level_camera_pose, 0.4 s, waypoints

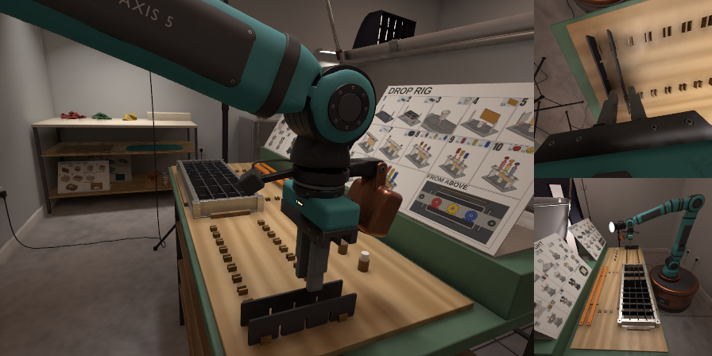R 68 229 334, 0 100 0, -37 0 93, 20. Camera 299, 1 27 96, 100 -5 0
R517557334500600500463500593020

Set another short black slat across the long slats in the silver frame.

R517560334500600500463500593020
